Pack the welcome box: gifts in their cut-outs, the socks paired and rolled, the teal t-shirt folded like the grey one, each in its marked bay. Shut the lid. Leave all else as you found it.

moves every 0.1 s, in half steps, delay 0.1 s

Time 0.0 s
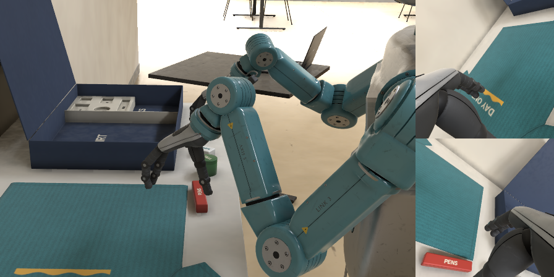C520 R506615594500600500406500533096t515488623i521606624m504606625e587605608 L486616507500600500594500467096t515512623i521394624m504394625e535622461

hold
R499506502500498500500t500506501i500494501m500494500
R496516503500494500500t500511501i500489501m500488500
R493528505500490500500t500511501i500488501m500488500
R490538506500488500500t500512500i500488500m500488500
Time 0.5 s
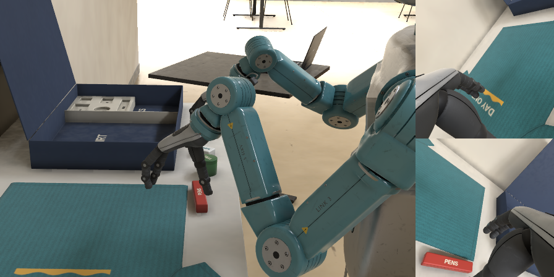C520 R505617594500600500405500531086t515496624i521597626m504598625e587606608 L486616507500600500594500467096t515512623i521394624m504394625e535622461

R489544508500486500500t500512500i500489500m500488500
R488546510500484500500t500512500i500489500m500488500
R488546510500484500500t500502500i500500499m500499500
R488546510500484500500t500512500i500494500m500497500
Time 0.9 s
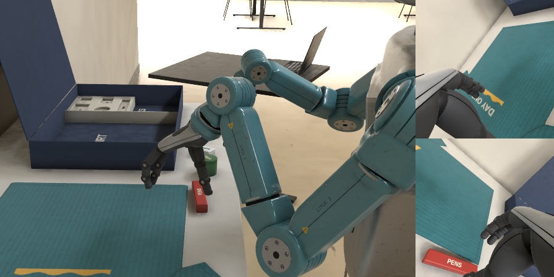C520 R503625596500600500402500522062t515508624i521584626m504585625e590607608 L486616507500600500594500467096t515512623i521394624m504394625e535622461

R488546510499484502500t500501500i500497500m500497500
R486544509499486502500t500503500i500495500m500495500
R487544507500486500500t500505500i500496500
R489546508502484501500t501518498i500489499m500495499
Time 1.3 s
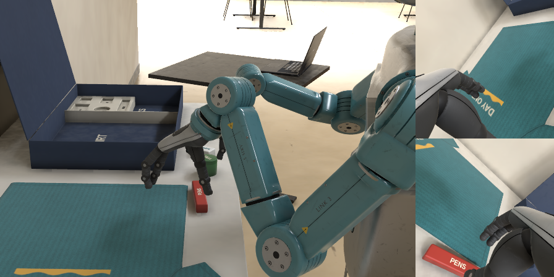C520 R500636598500600500400500509052t515513625i521580625m504581625e592609607 L486616507500600500594500467096t515512623i521394624m504394625e535622461

R489546508500484500500t500503500i500497500m500498500
R488544510500484500500t500495500i500503500
R487542507500486500500m500501500
R490538506500488500500m500501500
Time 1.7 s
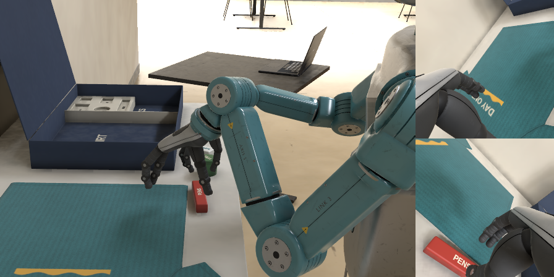C520 R497646600500600500400500497045t515518624i521577625m504579625e592610606 L486616507500600500594500467096t515512623i521394624m504394625e535622461

R493530505500490500500
R494520506499492502500
R496512503
R497506501500498500500
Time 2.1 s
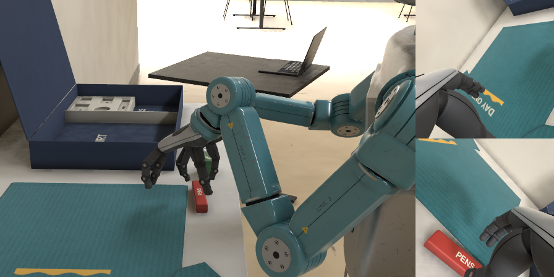C520 R496652601500600499400500490049t515515624i521579625m504579625e591610605 L486616507500600500594500467096t515512623i521394624m504394625e535622461

hold
hold
hold
R503508499
R503518499
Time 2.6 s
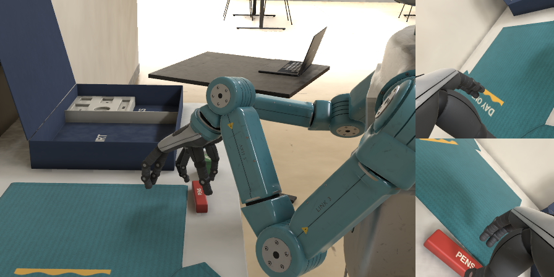C520 R496652601500600500401500490050t515515624i521579625m504579625e591611605 L486616507500600500594500467096t515512623i521394624m504394625e535622461

R500532500
R498538499
R499538497
R501534498
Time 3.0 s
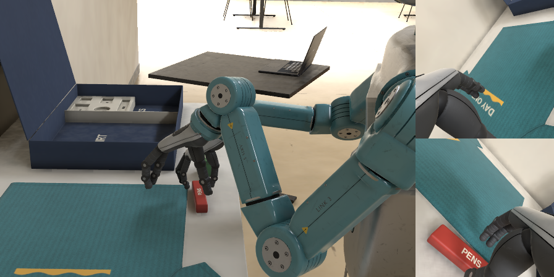C520 R496658601500600500401500490050t515515624i521579625m504579625e591612603 L486616507500600500594500467096t515512623i521394624m504394625e535622461

R502528501
R500518500
R500508500
R500502500
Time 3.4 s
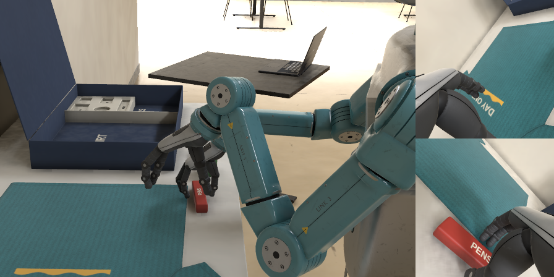C520 R496664601500600500401500490050t515515624i521579625m504579625e591614602 L486616507500600500594500467096t515512623i521394624m504394625e535622461

hold
hold
Rt500507500i500495500m500495500
Rt500512500i500489500m500489500
Rt500513500i500488500m500488500
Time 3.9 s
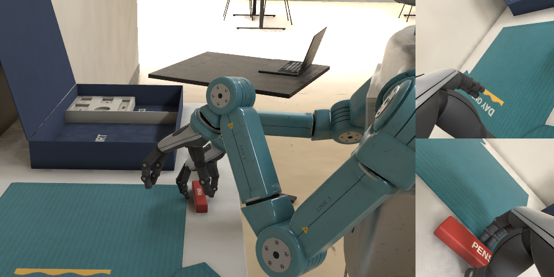C520 R496664601500600500401500490044t515518624i521577625m504577625e591614602 L486616507500600500594500467096t515512623i521394624m504394625e535622461

Rt500511500i500488500m500488500
Rt500507500i500492500m500492500
Rt500503498i500499499m500500499
Rt501509497i500497498m500500498
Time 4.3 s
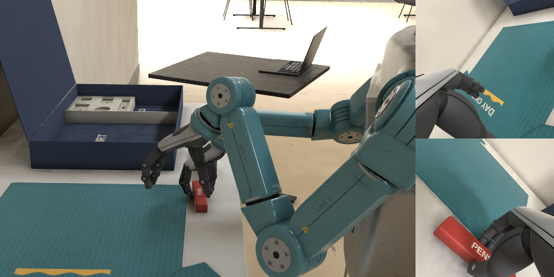C520 R496664601500600500401500490026t515525625i521566626m504566626e591614602 L486616507500600500594500467096t515512623i521394624m504394625e535622461

Rt501513496i500495498m500499498
Rt501511497
Rt501512497i499492498m500495499
Ri499491498
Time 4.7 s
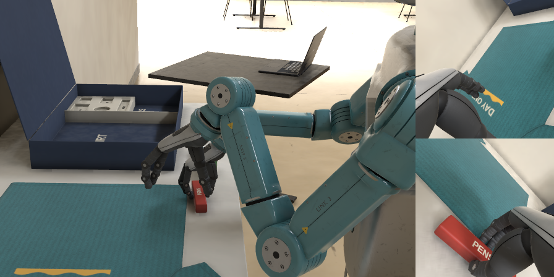C520 R496665601500600500401500490026t515527624i521568625m504568625e591614602 L486616507500600500594500467096t515512623i521394624m504394625e535622461

hold
hold
R500490500 L492500485500506500500e488500476
R500480500 L483502468500514500500e476500448
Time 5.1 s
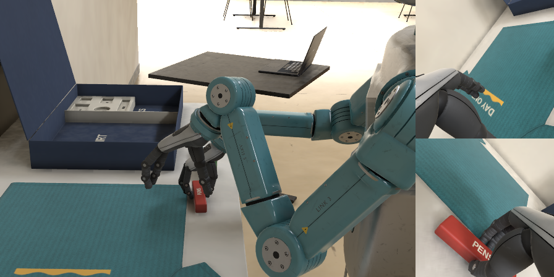C520 R496664601500600500401500490025t515527624i521567625m504568625e591614602 L486616507500600500594500466096t515512623i521394624m504394625e535622461

R500466500 L472504446500522500500e466496420
R500460500 L465506434500530500500e463492401
R500454500 L462504427500532500500e469488397
R502456501 L461504425500532500500e484488412
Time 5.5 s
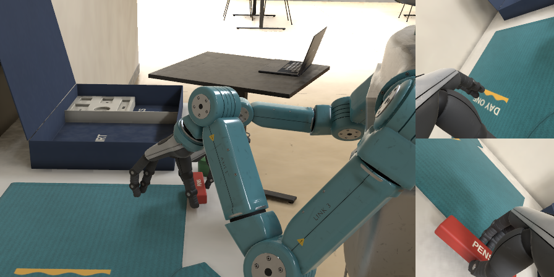C520 R496657601500600500401500490025t515527624i521567625m504568625e591612603 L480617495500600500586500450096t515512623i521394624m504394625e529622445

R503456504 L463506426501532498500
R504456505 L462506427501532498500
R504454505 L462506427500532500500
R504456505 L462506427500532500500
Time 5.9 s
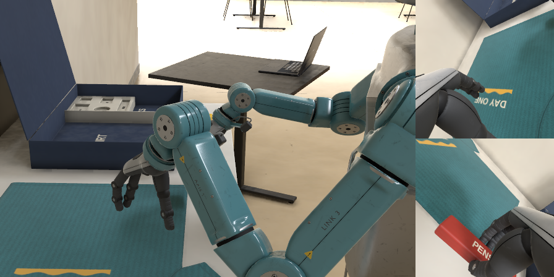C520 R497648601500600500401500490025t515527624i521567625m504568625e591609606 L472618480500600500572500431096t515512623i521394624m504394625e526619429

R506456506 L462506427500532500500
R506456506 L464504428500530500500
R506460506 L467504435500528500500
R504466505t500511498 L469504443500524500500
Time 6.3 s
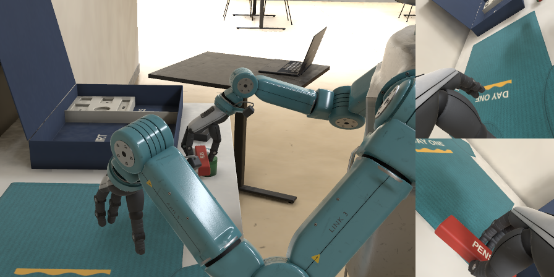C520 R498638602500600500401500490025t515527624i521567625m504568625e591606609 L464619464500600500554500416096t515512623i521394624m504394625e524614418

R503474504 L476504455499518502500
R501482503 L485502469499512502500
L494500486500506500500
R502498501 L497500496500502500500
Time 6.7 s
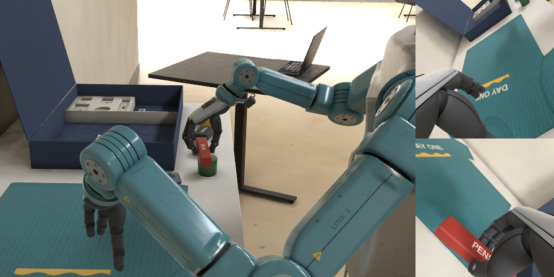C520 R498633603500600500401500490026t515527624i521567625m504567625e591604610 L460619456500600500544500410096t515512623i521394624m504394625e523610413

hold
R500500500
hold
B500498501
B500494504
B500489506
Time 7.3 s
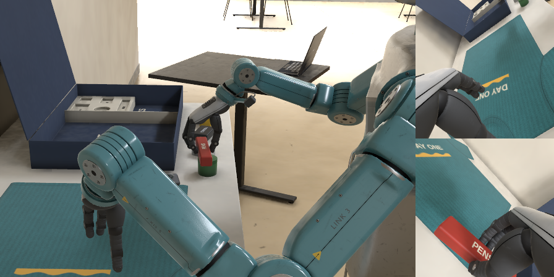C520 R498633603500600500401500490026t515527624i521567625m504567625e591604611 L459619456500600500543500410096t515512623i521394624m504394625e523610413

B499484509
B499479511
B499475514
B499471516
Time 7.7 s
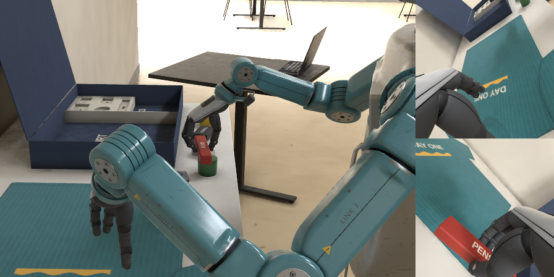C520 R498633607500600500401500487026t515527624i521567625m504567625e590604617 L463619458500600500546500411096t515512623i521394624m504394625e527610417

B499467518
B500464521
B500460523
B499456525
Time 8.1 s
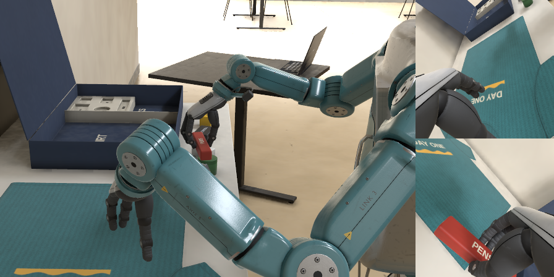C520 R496633614500600500402500481026t515527624i521567625m504567625e588604629 L470619464500600500551501414096t515512623i521394624m504394625e536610426

B499452527
B499448529
B499445530
B499443532
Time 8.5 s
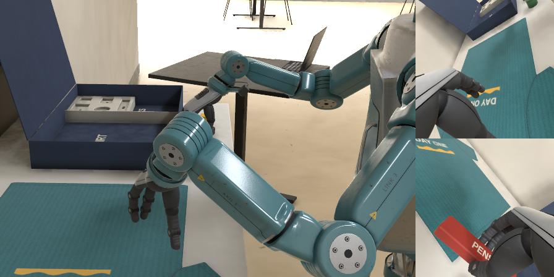C520 R494633625500600500404500473026t515527624i521567625m504567625e584604647 L480619473500600500558501418096t515512623i521394624m504394625e549610441

B500440534
B500438535
B500435536
B499433537
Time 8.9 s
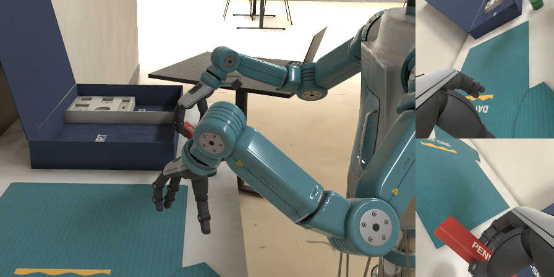C520 R489633638500600500407500463026t515527624i521567625m504567625e576604669 L491619485500600500566501425096t515512623i521394624m504394625e563610460

B499432539
B500430540
B500429540
B500428540
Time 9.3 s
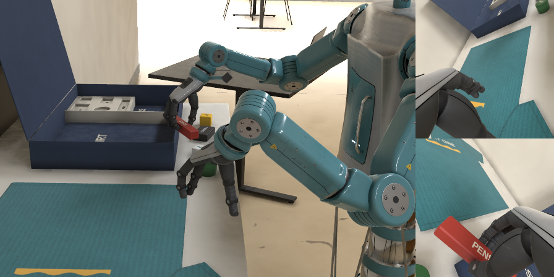C520 R482633652500600500412500452026t515527624i521567625m504567625e565604694 L503619500499600500575501433096t515512623i521394624m504394625e577610485

B500427541
B500427541
B500427541
B500427541
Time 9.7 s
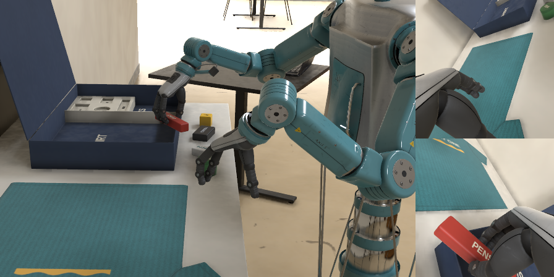C520 R474633664500600500418500443026t515527624i521567625m504567625e549604718 L511619516499600500581501442096t515512623i521394624m504394625e588610512

B500428541
B500429540
B499429539
B499431539
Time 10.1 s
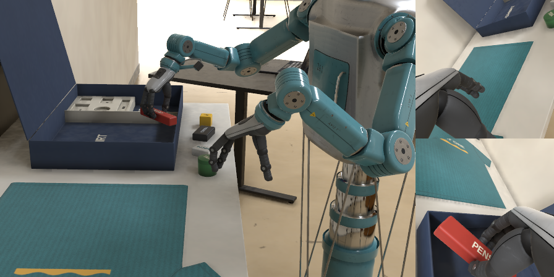C520 R462633679500600500427500432026t515527624i521567625m504567625e531604740 L520619537499600500589501454096t515512623i521394624m504394625e596610541

B500433538
B500434537
B499436536
B499439535
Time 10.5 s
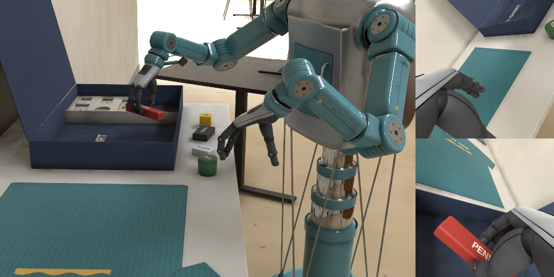C520 R450633689500600500436500424026t515527624i521567625m504567625e512604759 L524619556499600500594501465096t515512623i521394624m504394625e600610569

B500441533
B500444531
B499447529
B499451528
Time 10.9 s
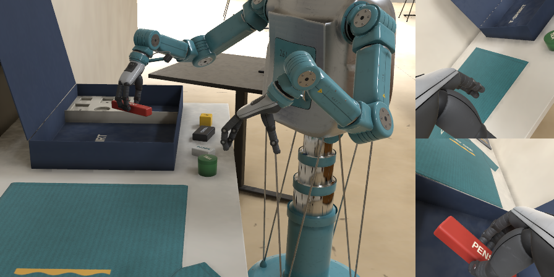C520 R439633697500600500444500417026t515527624i521567625m504567625e493604773 L527619572499600500597500475096t515512623i521394624m504394625e600610593

B499454526
B499457524
B499461522
B499465520
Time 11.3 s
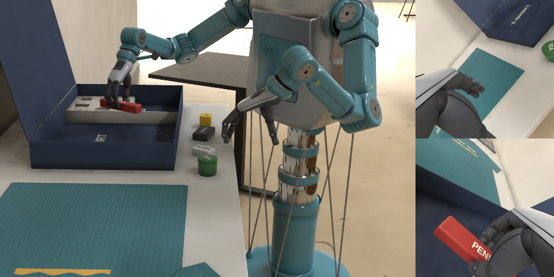C520 R431633702500600500450500413026t515527624i521567625m504567625e477604782 L527619584499600500598501482096t515512623i521394624m504394625e599610612

B500470517
B500474515
B499478512
B499482510
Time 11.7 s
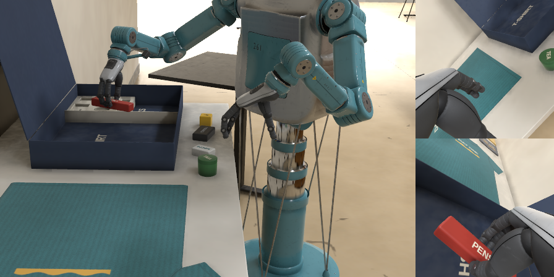C520 R423633706500600500456500410026t515527624i521567625m504567625e466604788 L527619594500600500599500489096t515512623i521394624m504394625e597610625

B499486508
B500491505
B500496502
hold
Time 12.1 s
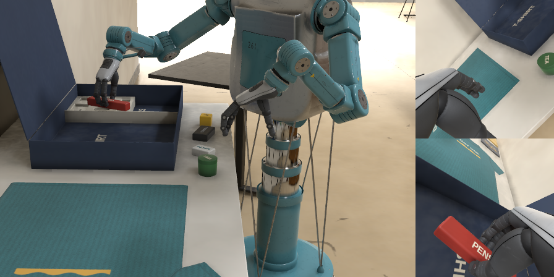C520 R420633707500600500458500409026t515527624i521567625m504567625e461604790 L527619598500600500600500491096t515512623i521394624m504394625e596610630

hold
hold
hold
R500500516500508500500
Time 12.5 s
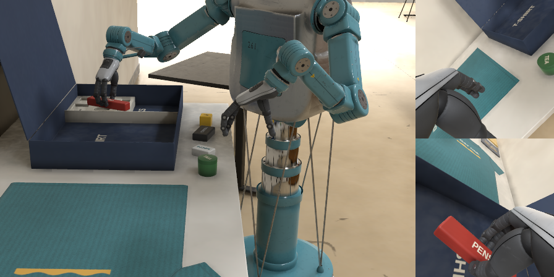C520 R420633707500600500458500409026t515527624i521567625m504567625e461604790 L527619598500600500600500491096t515512623i521394624m504394625e596610630

R501500537500516500500
R502502560500524500500
R501502573500530500500
R502502581500534500500
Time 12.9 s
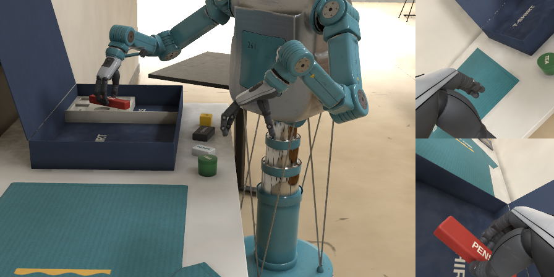C520 R420633714500600500449500414025t515527624i521567625m504567625e463604797 L527619598500600500600500491096t515512623i521394624m504394625e596610631

R502502581500534500500
R502502581500534500500
R502502581500534500500
R502502581503534499500
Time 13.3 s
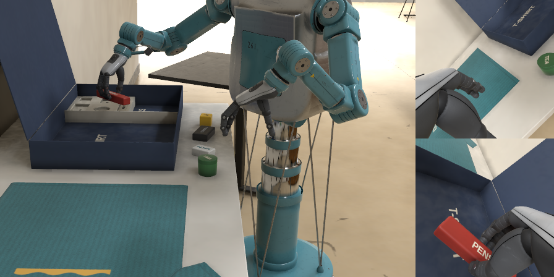C520 R420634731500600499429500430026t515527624i521567625m504567625e468602813 L527619598500600500600500491096t515512623i521394624m504394625e596610631

R502504581503534499500t502512497i500493498
R502504581500534500500
R503502583500534500500
R501502582502534501500
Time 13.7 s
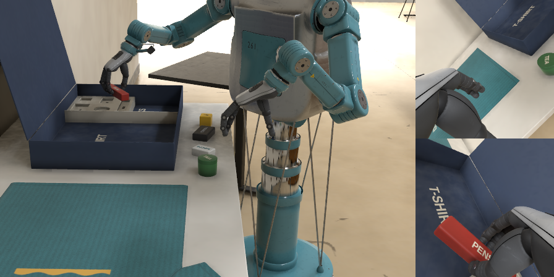C520 R421635749500600499414500450025t515527624i521567625m504567625e475598826 L527619598500600500600500491096t515512623i521394624m504394625e596610631

R502504581503534499500
R502504581501534498500
R502504581500534500500
R503510579502534501500
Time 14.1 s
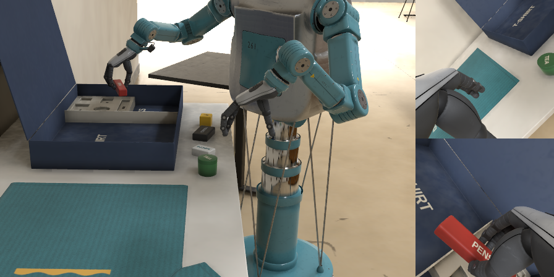C520 R421635764500600500405500470025t516527624i521567625m504567625e485597834 L527619598500600500600500491096t515512623i521394624m504394625e596610631

R502520572503530499500
R501534557503524499500
R501544544500518500500
R501542528500512500500
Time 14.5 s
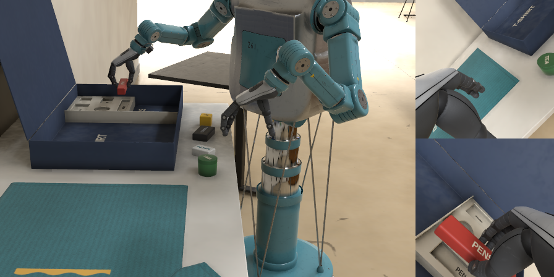C520 R422639781500600500400500495025t516527624i521567625m504567625e495601837 L527619598500600500600500491096t515512623i521394624m504394625e596610631

R500532516502506501500
R501518507
R501506503500502500500
hold
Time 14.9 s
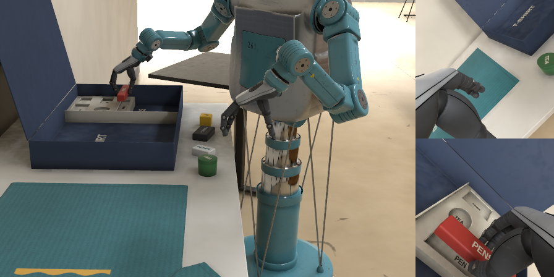C520 R422646786500600500400500500025t516527624i521567625m504567625e499604836 L527619598500600500600500491096t515512623i521394624m504394625e596610631

R500498500500500500500
R498500499t500512497
R498504499
R498510499
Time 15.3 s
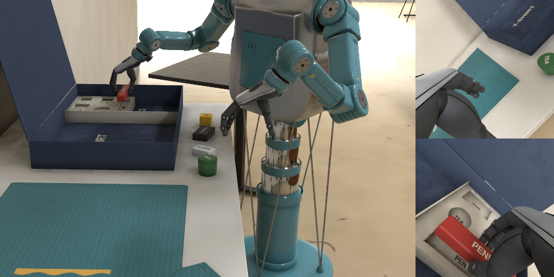C520 R422646786500600500400500501025t515527624i521567625m504567625e499604836 L527619598500600500600500491096t515512623i521394624m504394625e596610631

R496518498500498500500
R496524500
R496524498
R498524499
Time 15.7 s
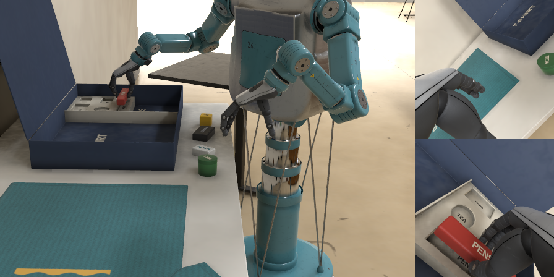C520 R421650786500600500400500500025t515527624i521567625m504567625e500605836 L527619598500600500600500491096t515512623i521394624m504394625e596610631

R500522500
R500520500
R500516500
R500510500
